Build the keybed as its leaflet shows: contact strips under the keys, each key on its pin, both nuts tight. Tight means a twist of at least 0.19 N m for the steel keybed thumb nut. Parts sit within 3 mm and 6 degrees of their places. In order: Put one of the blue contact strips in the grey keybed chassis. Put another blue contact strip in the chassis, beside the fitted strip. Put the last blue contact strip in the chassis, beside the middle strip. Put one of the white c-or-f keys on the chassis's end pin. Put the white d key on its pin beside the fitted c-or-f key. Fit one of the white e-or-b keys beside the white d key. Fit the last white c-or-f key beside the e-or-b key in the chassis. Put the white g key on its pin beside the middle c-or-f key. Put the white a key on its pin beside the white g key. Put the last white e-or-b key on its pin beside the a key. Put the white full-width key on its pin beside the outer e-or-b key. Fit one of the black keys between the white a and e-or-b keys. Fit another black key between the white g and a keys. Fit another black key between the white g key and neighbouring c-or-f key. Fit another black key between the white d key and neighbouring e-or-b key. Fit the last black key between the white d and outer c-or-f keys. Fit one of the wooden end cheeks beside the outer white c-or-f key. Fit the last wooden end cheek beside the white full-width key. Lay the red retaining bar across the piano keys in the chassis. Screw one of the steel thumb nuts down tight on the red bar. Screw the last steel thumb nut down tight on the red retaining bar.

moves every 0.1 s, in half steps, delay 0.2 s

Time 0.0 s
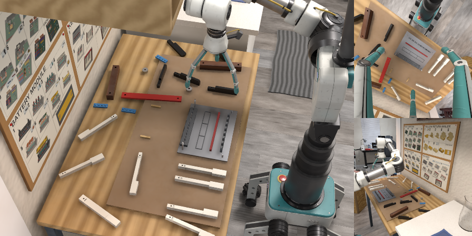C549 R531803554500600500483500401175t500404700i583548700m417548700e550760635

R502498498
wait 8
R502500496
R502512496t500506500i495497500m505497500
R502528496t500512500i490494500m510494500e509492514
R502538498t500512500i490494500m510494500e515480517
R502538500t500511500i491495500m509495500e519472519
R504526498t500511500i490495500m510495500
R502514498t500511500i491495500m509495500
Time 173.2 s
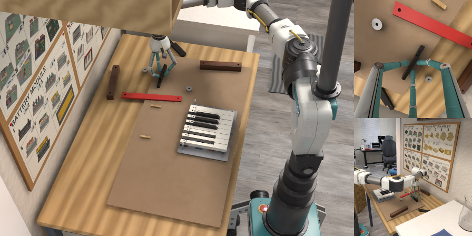C549 R481866624500600500403500524026t500481699i517509699m483509699e567789651

Rt500508500i493496500m507496500
Rt500502500i498499500m502499500
Rt500506498i492496497m508496497
Rt500509496i489493495m512493495
Rt500510496i488493495m512493495
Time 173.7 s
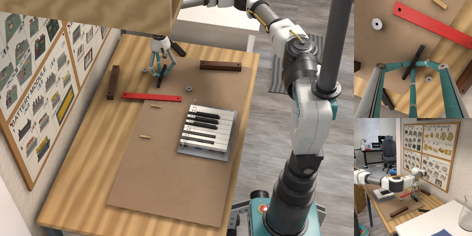C549 R481866624500600500403500524016t500485699i512507699m488507699e567789651

Rt500510497m509493497
Rt500511497i495494498m504494498
Ri495493498m504493498
Rt500510497
hold
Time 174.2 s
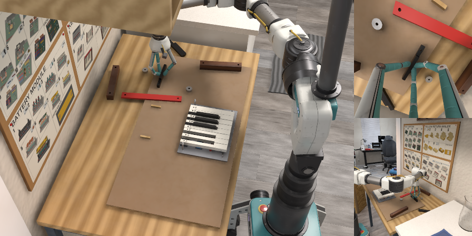C549 R481866624500600500403500524007t500487699i506506697m495506697e567789651

hold
R502476498
R502454496e500484500
R505428488502504500500i496492498m504492498
R513418473502512500500
R525426447500528500500i494494497m506494497
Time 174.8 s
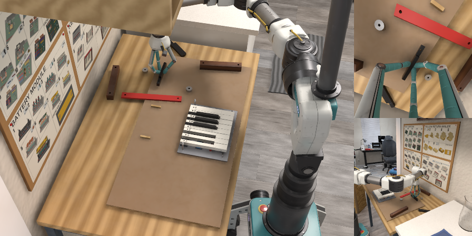C549 R481860624500600500403500524007t500487699i506506697m495506697e567786651

R536444420500542500500
R547468400500552498500
R553484387500558498500
R554494381500562498500
R556498379500564500500e484492493
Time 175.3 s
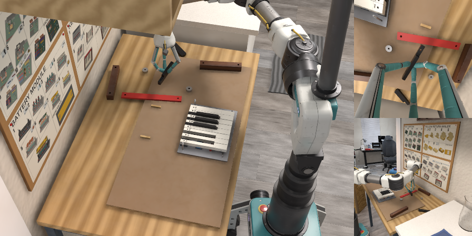C549 R489850608500600500414500552007t500487699i506506697m495506697e566784651

R556498381500564500500
R556498381500564500500
R556498381498564500500
R556498381498564500500
R556498381498564500500
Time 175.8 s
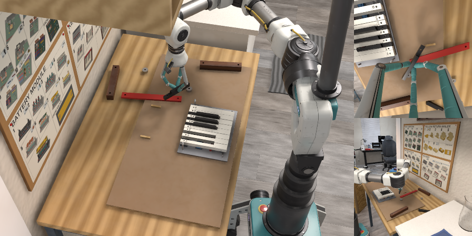C549 R501850583500600501447499585007t500487699i506506697m495506697e559782648

R556498379500564498500
R556498379500564498500e432488453
R556498381500564500500
R554500383498562500500
R553504389498558500500
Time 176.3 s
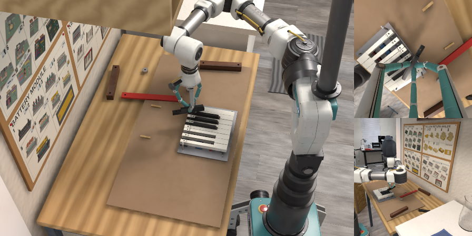C549 R512850557500600501492499600007t500487699i506506697m495506697e545780638

R540520414498546500500
R527534445500530500500
R515530475
hold
hold
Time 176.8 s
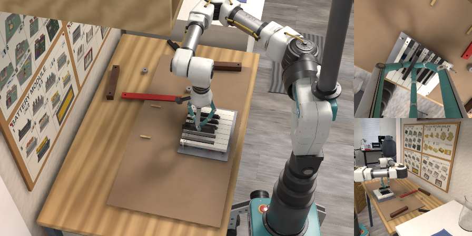C549 R520855541500600501522499598007t500487699i506506697m495506697e533781627

R502500498498500500500
hold
R502498498
Ri494493497m505493497
R500500498500502496500
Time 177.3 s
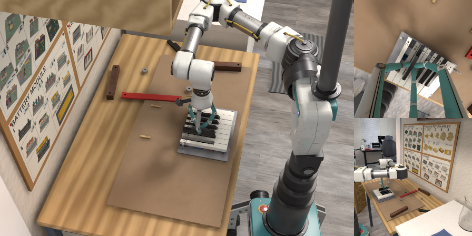C549 R520855541500600500522500598007t500487699i506506697m495506697e534782628

R498502500498502494500
R498506500
R500506500
R502508498
R502508496500502500500
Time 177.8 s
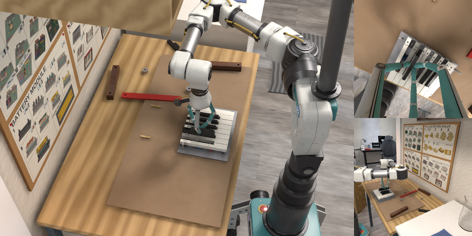C549 R520856541503600499523501597007t500486699i506506697m495506697e534783628

R502508496
R502506498
hold
hold
hold
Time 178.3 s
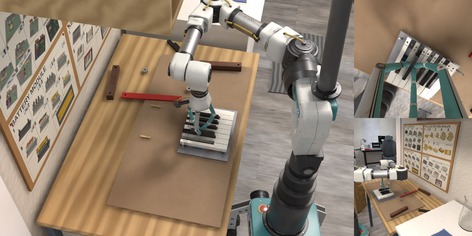C549 R520858541503600499524501597007t500486699i506506697m495506697e534784628

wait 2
R504502498502500504500
R506506496502500508500
R506506496
R504506498
R502506498e504498504
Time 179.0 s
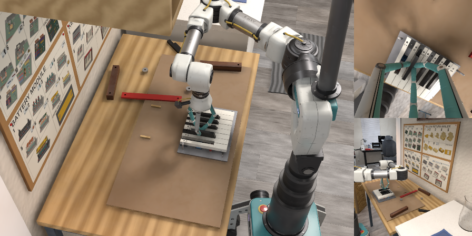C549 R520859541500600499524501597007t500486699i506506697m495506697e534784628

R502508498
R502506498
R502504498t500508498i496494498m504494498
Rt500503499i499498499m501498499
Rt500499500i501500500m499500500
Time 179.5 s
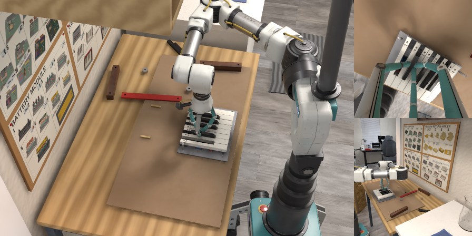C549 R520861541500600499524501597007t500486699i506506697m495506697e534784628

Rt500499500i501501500m499501500
Rt500498500i502501500m498501500
Rt500497500i502501500m498501500
Ri502500500m498500500
Rt500497500
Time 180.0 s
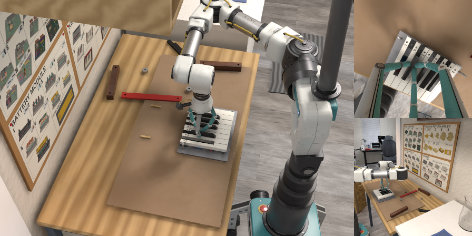C549 R520861541500600499524501597013t500484698i508508697m493508697e534784628

hold
Rt500498501
Rt500498501
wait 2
R502478498
R502456498
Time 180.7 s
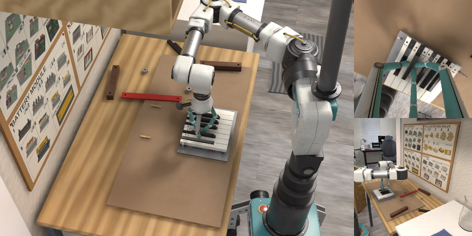C549 R520861541500600499524501597014t500483698i509507697m492508697e534784628

R500432502500504500500t500500501i503501501m497501501
R500422510500510500500t500498500i507503501m492503501
R497426530500526500500t500493500i512505502m487505502
R496436552502544500500t500487500i515507501m484507501
R495458570502558498500t500484500i517508501m484508501
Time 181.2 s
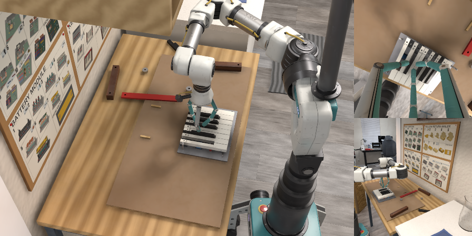C549 R520849543499600499529501596027t500478699i516510699m484510699e536779630

R494476578502566498500t500483500i517509500m484509500e571496561
R492490580502568498500t500484500i516509500m484509500e573498557
R492496580502570498500t500484500i515509500m484509500
R494498580502570498500t500484500i515509500m485509500
R494498580502570500500t500483500i515509500m485509500
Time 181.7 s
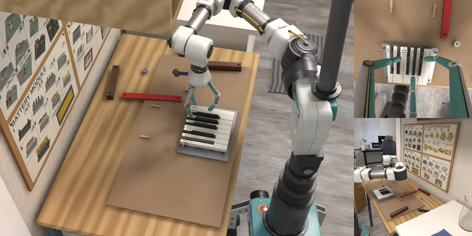C549 R518843559501600500570500572085t500451700i542524699m458524699e550777641

R494498580502568500500t500483500i515509500m485509500
R492498580504568500500t500483500i515509500m485508500
R492498580504568500500t500485500i514508500m486508500
R492498580504570500500
R492498580502570500500
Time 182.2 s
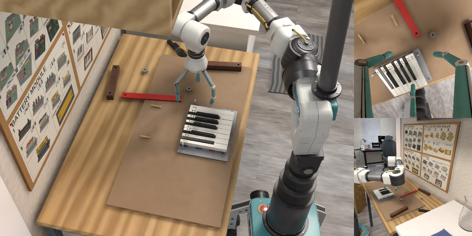C549 R516843577501600500596498528142t500423700i567539700m434538700e564780650

R492496580502570500500
R494498580504568500500
R494498580504568500500
R494498580504568500500
R492498582504570500500
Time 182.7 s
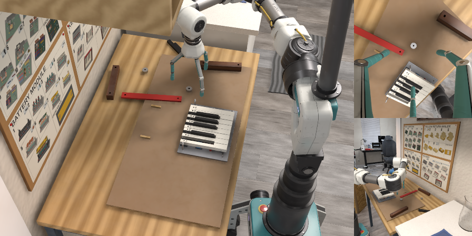C549 R514843595502600501597498476150t500419700i570541700m429541700e576782655

R492498582504570500500
R492498580504570500500
R492496580504568500500
R494496580504568500500
R494496580504568500500
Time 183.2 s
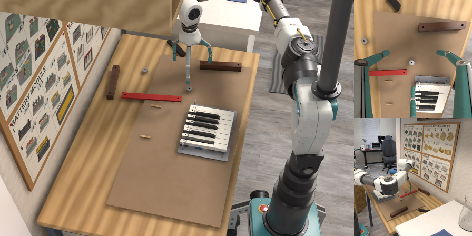C549 R512844613503600501572499431150t500419700i570541700m429541700e585784657

R494498580504570502500
R492498580504570502500
R492498580504570502500
R492498580504568500500
R492496580506568500500
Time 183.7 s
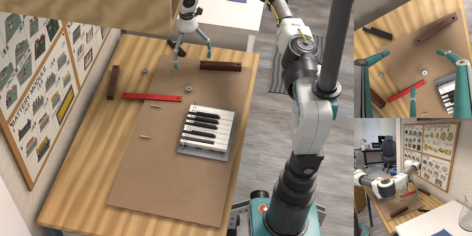C549 R510844633504600502523501403150t500419700i570541700m429541700e590785658

R492496580506568500500
R494496580506570502500
R494498580506570502500
R494498580506568502500
R492498580506568502500
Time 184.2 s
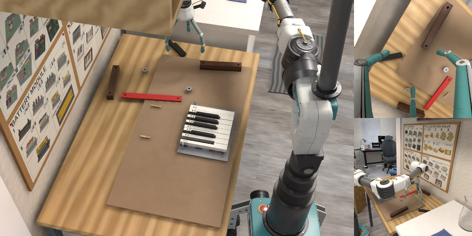C549 R508844651505600502472504404150t500419700i570541700m429541700e592785658

R492496580506568502500e490494500
R492500580506570502500e488494501
R494506578506568502500e486494501
R493526570506560502500e486500499
R495546556504548502500
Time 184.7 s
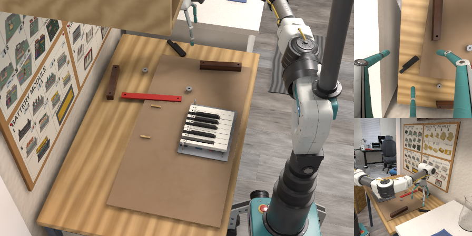C549 R506844667506600503432506427150t500419700i570541700m429541700e590784658

R498560536504530502500
R501566518502516502500
R502564504
R504556498
R504536498
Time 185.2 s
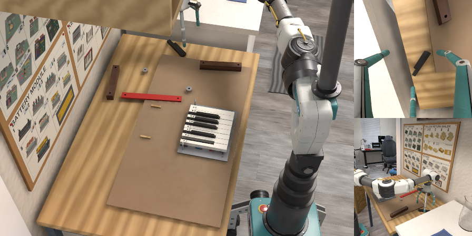C549 R505857675506600503417507445150t500419700i570541700m429541700e589786658

R502516498
hold
hold
hold
R502510500
R504522502
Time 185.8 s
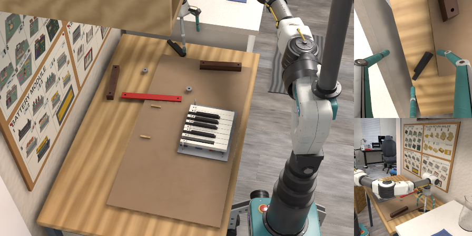C549 R505862675506600503417507445150t500419700i570541700m429541700e589787658

R504534506
R504534506
R504530504
R502524500
R502520498
